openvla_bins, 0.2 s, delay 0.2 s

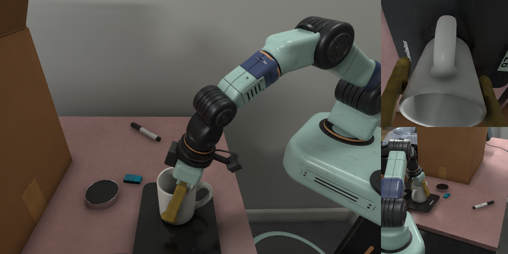R -29 141 490, -30 77 57, -18 54 -82, 90. Camera 464, 3 -83 -55

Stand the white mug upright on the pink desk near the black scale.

127 108 155 128 128 128 206
